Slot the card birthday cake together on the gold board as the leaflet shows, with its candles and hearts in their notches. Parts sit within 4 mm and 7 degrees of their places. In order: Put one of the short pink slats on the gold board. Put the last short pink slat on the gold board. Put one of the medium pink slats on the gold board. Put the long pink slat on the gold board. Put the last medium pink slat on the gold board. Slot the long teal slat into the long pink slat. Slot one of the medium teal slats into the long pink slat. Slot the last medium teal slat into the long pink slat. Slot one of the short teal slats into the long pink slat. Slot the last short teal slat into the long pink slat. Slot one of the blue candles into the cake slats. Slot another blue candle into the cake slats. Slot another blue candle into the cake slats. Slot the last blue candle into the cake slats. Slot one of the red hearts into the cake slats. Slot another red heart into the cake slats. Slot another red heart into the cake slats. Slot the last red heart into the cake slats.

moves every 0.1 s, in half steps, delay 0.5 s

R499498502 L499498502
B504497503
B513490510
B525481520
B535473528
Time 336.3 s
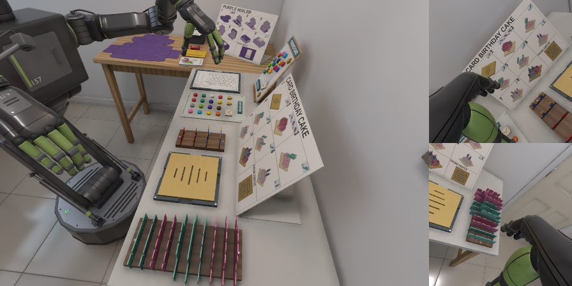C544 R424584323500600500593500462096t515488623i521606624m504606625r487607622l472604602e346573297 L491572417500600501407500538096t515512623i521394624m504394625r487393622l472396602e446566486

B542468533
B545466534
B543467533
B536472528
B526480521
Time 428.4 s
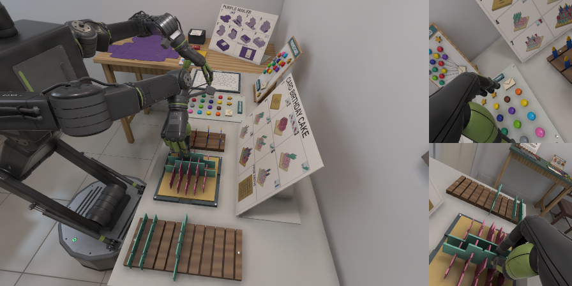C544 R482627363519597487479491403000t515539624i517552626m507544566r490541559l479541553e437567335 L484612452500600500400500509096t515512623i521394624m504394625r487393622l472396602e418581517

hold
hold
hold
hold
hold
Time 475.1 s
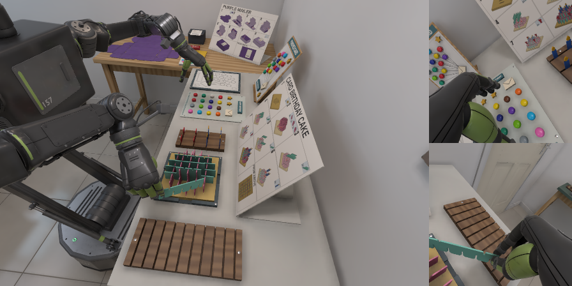C544 R469620323520598499537491408000t515539624i517552626m506544566r490541558l478541553e413559284 L484612452500600500400500509096t515512623i521394624m504394625r487393622l472396602e418581517

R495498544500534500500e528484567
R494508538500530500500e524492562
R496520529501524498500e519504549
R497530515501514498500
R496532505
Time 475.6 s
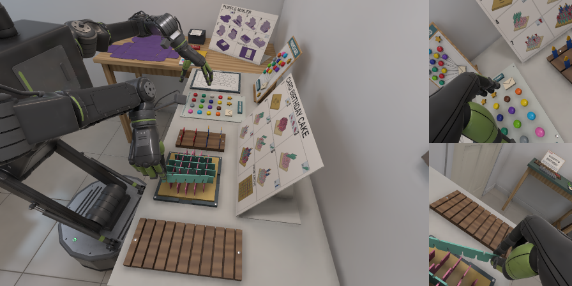C544 R469619337520598492500491400000t515539624i517552626m506544566r490541558l478541553e425552302 L484612452500600500400500509096t515512623i521394624m504394625r487393622l472396602e418581517

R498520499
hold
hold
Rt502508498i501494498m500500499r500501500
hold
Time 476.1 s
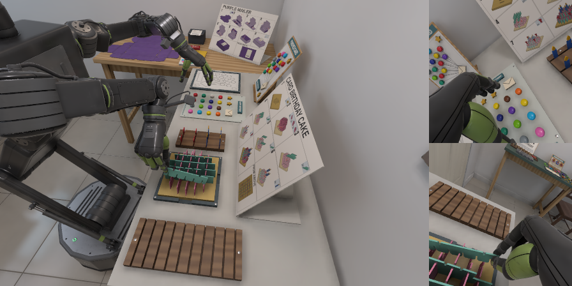C544 R468624344518597487478491403000t515539624i517552626m506544566r490541558l478541553e431552316 L484612452500600500400500509096t515512623i521394624m504394625r487393622l472396602e418581517

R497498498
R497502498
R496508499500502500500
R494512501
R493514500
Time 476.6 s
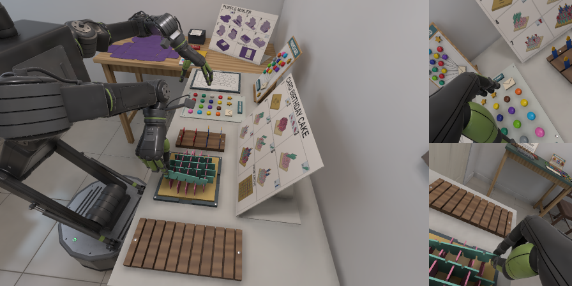C544 R468626344518598487479491403000t515539624i517552626m506544565r490542558l478541553e431553316 L484612452500600500400500509096t515512623i521394624m504394625r487393622l472396602e418581517

R493514500
R496512499
R496512499500502500500
R494512501
R494510501
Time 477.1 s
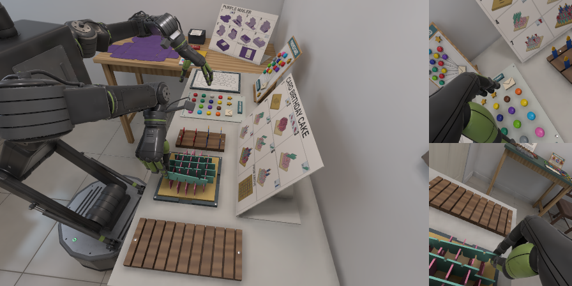C544 R468628345518598487478491403000t516539624i517552626m506544565r490542558l478541553e432554317 L484612452500600500400500509096t515512623i521394624m504394625r487393622l472396602e418581517

hold
R497500498
hold
hold
hold
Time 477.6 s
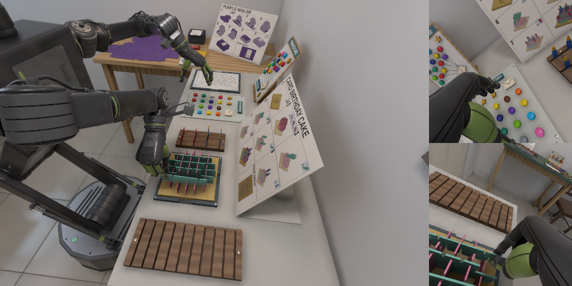C544 R467632345518598487477491403000t516539624i517552626m506544565r490542558l478541553e432557317 L484612452500600500400500509096t515512623i521394624m504394625r487393622l472396602e418581517

hold
R497498498
hold
R498498496
hold
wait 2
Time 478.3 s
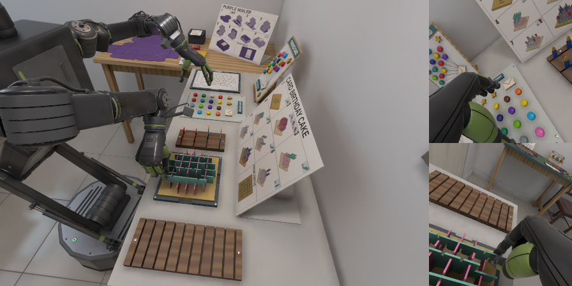C544 R467633345518598487477491403000t516539624i517552626m506544565r490542558l478541553e432557317 L484612452500600500400500509096t515512623i521394624m504394625r487393622l472396602e418581517

R500498500
R503498500
R504500501
R504500501
R500502500
R498504499
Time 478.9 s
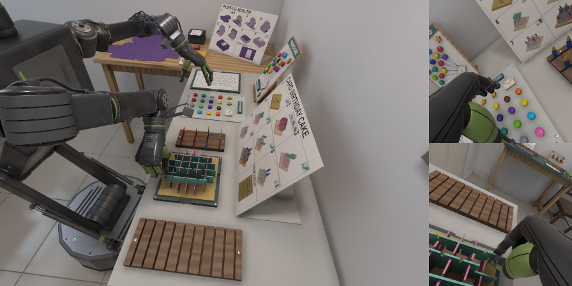C544 R467632344518598487477491403000t516539624i517552626m506544565r490542558l478541553e432557317 L484612452500600500400500509096t515512623i521394624m504394625r487393622l472396602e418581517

R498506499
R498506499
R498508499
R497510498
R497508498
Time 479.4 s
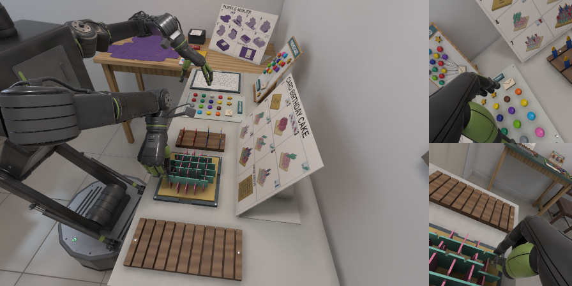C544 R468633345518598487477491403000t516539624i517552626m506544565r490542558l478541553e433558318 L484612452500600500400500509096t515512623i521394624m504394625r487393622l472396602e418581517

R498508499
R498508499
R497508500
hold
hold
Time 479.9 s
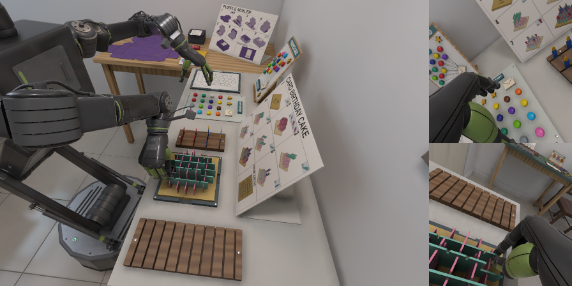C544 R468635345518597487477491403000t516539624i517552626m506544565r490542558l478541553e433559318 L484612452500600500400500509096t515512623i521394624m504394625r487393622l472396602e418581517

hold
Rt500504499i500497499
Rt499500500i500499500
Rt500498500i500502500
Rt501496500i500504500
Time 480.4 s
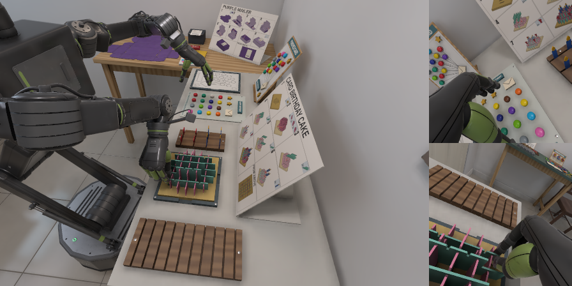C544 R468638345518597487477491403000t516540624i517552626m506544565r490542558l478541553e433561319 L484612452500600500400500509096t515512623i521394624m504394625r487393622l472396602e418581517

Rt500494500i499508500m500500502r500500502l500500502
Ri499506500m500498504r500499505l500499504
Rm500500503
Ri500500499m500500502r500499504l501499504
Rm500500502r500499503
Rm500500502r500500502l500500502
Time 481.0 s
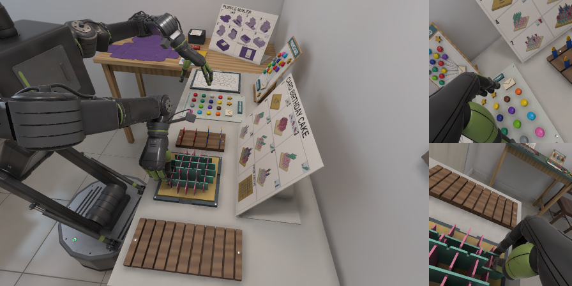C544 R468638345518598487477491403000t515537624i516554626m506544565r490542558l478541553e433561318 L484612452500600500400500509096t515512623i521394624m504394625r487393622l472396602e418581517

Rm500500502r500500502l500500501
Rm500500502r500500501l500500501
Rt500498500m500500502
Rm500500502
Rm500500502
Rm500500502 Lm500501500
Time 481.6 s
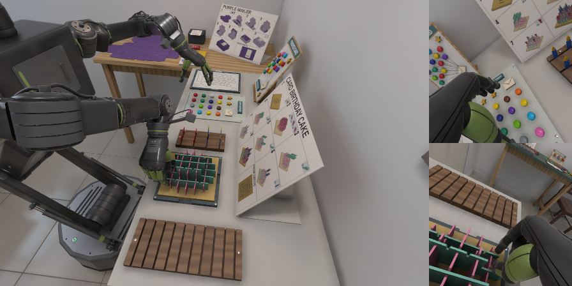C544 R468638345518598487477491403003t515533624i516559625m506544571r490541565l478539559e433561318 L484612452500600500400500509096t515512623i521394624m504394625r487393622l472396602e418581517

Li498500500m500515500r500508501l500501501
Li496500500m500547485r500538496l502520507
Rt499498500 Li495500500m501555465r502563471l505552498
Lm502542453r502553450l507562471
Rt499498501 Li498500500m502517464r502526452l505541452
Lr501505473l502514462
Ll500500483
hold
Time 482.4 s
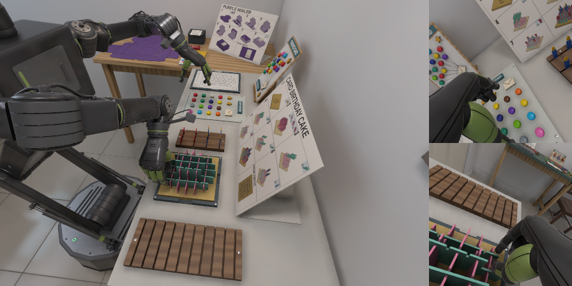C544 R468638345518598487477491403003t515533624i516559625m506544574r490541566l479539559e433561318 L484612452500600500400500509092t515512623i519394624m504414624r487407623l472401605e418581517

R497490498t500498500 L499494494t500489501i500511501r500500498l501499497
R498472496 L503490490501500498500
R503458490500494500500t500501500 L505486486t500486501i500513501
R507456478500484503500t500503500 L505484484t500488500i500513500
R509462464500474503500 L505488479t500487500i500513500
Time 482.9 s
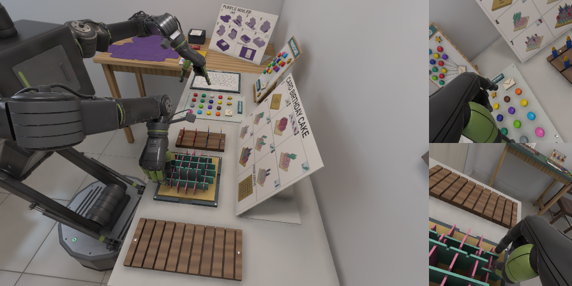C544 R468638345518598487477491403004t515533625i516559625m506544574r490541566l479539559e433561318 L484612452500600500400500509072t515512623i516395624m506456575r490460568l478462562e418581517

R512474457498468503500 L510496473501498498500t500487500i500512500
R513480452498464503500 L513502465t500488500i500512500
R513482452499462504500 L516506462500498497500t500490500i500512500
R514480451499462504500 L515508459500498497500t500491500i500512500
R513480452498464503500 L516508457t500491500i500512500
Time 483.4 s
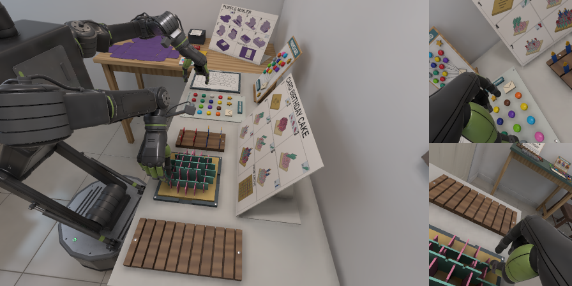C544 R469629342517598489485491402003t515533625i516559625m506544574r490541566l479539559e431556315 L485609449500600500400500509045t515495624i516414625m506456574r490460566l479461559e421582515

R512480454498464503500 L518508459501498498500t500490500i500510500
R510482453498462506500 L518510459501496498500t500489500i500505500
R508482452499462504500 L515510459500496497500t500497499i500504499
R505480452498464503500 L516510457t501489497i502514496m500500498r500499498l500500498
R502480454498464503500 L516508457500498497500t500497499i500503499m500501500r500499500l500500501
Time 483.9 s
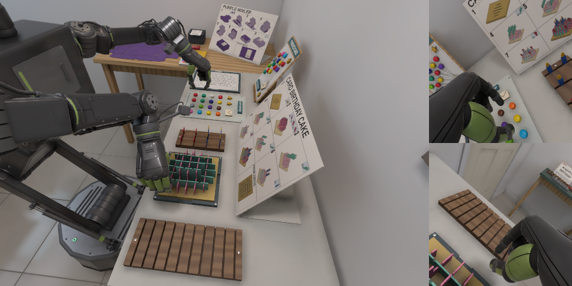C544 R472625331516598493517491402002t515534625i516559625m506544574r490541566l479539559e423549302 L489611441502600500400502507021t515479624i516430625m506456574r490460566l479461559e431586508

R502480454498464503500 L516508457t500490497i501508497m500500498r500499499l500500499
R499482454498464506500 L517508460501498498500t499502501i499493502m500500501r500500501l500500501
R497482453498462506500 L518508459501498498500t500500501i500500501m499500500e527506460
R494482454498464503500e439524451 L518508459500498497500t501495499i501505499m500500498r500500498l500500498e523504462
R492480454498464503500 L517510460500498497500t500502501i499496501m500500501r500500501l500500501e522504464
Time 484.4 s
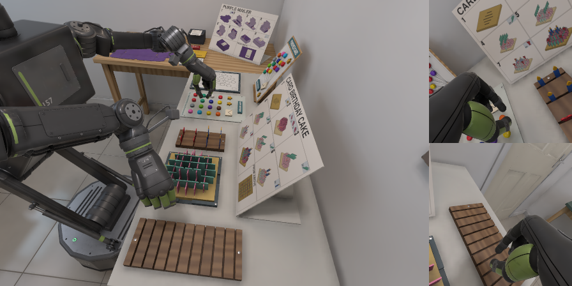C544 R475620318513599497550491414002t515534625i516559625m506544574r490541566l479539559e411546288 L494614429503600500400503505003t515467624i516443624m506456574r490460565l479461559e440590498

R489482455498464506500 L515510459500498497500l500500501
R489480455498464506500 L517508460500498497500m500500502
R489480455499462504500 L517510460500498497500
R488480456498462503500e449524475 L518508461500498497500
R486482458496464505500e460526480 L517508463500498497500
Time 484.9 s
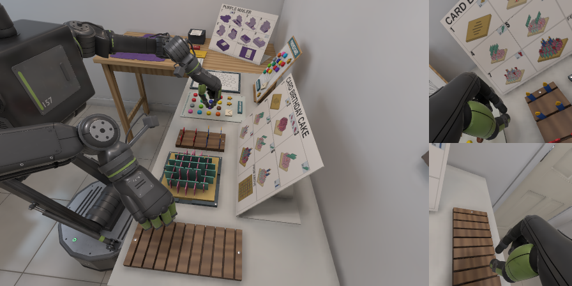C544 R475616306509600500577493437002t515534625i516559625m506544574r490541566l479539559e395548274 L500617418504600500400504503000t515462623i517447624m506456573r490460565l478461559e447593487

R487486461498466506500e466522485 L516508465
R491494468499472504500 L514510468501498498500
R493506480498480503500 L513508472
R494510491499490502500 L510510480498498499500
R497504498 L505510489
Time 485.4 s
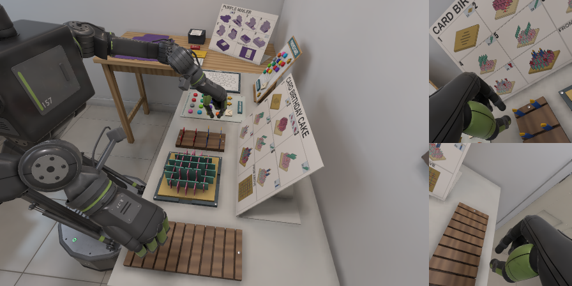C544 R472611294504600501594497467002t515534625i516559625m506544574r490541566l479539559e380554266 L505620407506600501400506501001t515465624i516441625m506456575r490460566l478461560e452594477

L502512494
L501512496
L501510496
hold
hold
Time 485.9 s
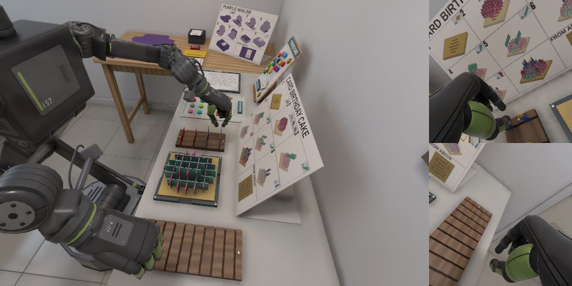C544 R470612286500600501599500489002t515534625i516559625m506544574r490541566l479539559e374558263 L509624397507600501400507499002t515465624i516441625m506456575r490460566l478461560e455595468

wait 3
R500498507 L499496504
hold
hold
L498498503
hold
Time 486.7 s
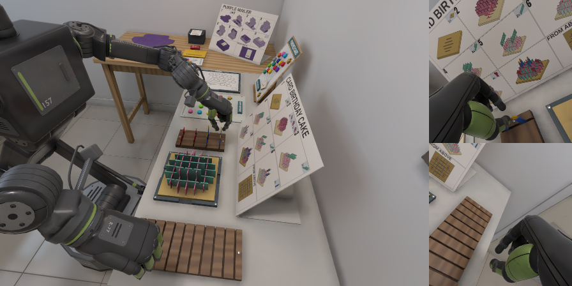C544 R470612286500600501599500489002t515534625i516559625m506544574r490541566l479539559e374558263 L510626396507600501400507499002t515465624i516441625m506456575r490460566l478461560e455597466

L498500503
L499510502
L499522502500498497500
L499528502
L499526502
L499520502
L499516502
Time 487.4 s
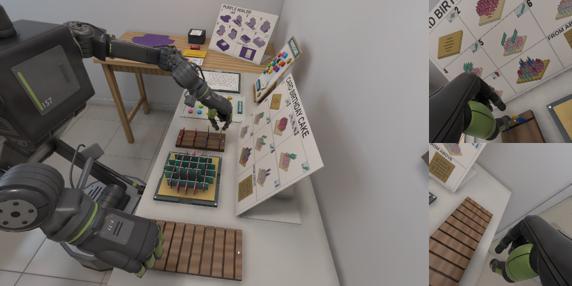C544 R470612287500600501599500489002t515534625i516559625m506544574r490541566l479539559e374558263 L510626396507600501400507499002t515465624i516441625m506456575r490460566l478461560e455597467

L499510502
hold
hold
Lt500496500i500504500
Lt500495500
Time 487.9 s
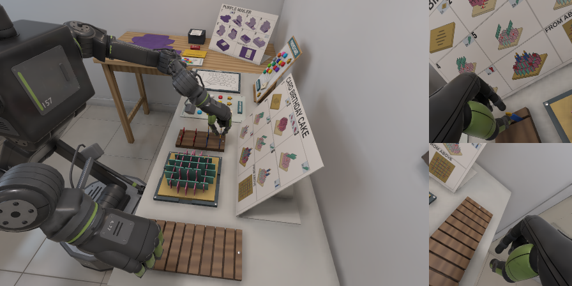C544 R470612287500600501599500489002t515534625i516559625m506544574r490541566l479539559e374558263 L510633396508600501400508498002t515465624i516441625m506456575r490460566l478461560e454600467

Li501505500
Lt500496500i501505500
Lt500496500i501505500
Lt500499499i500502499
Lt500497498i500505498m500500498r500500498l501500498
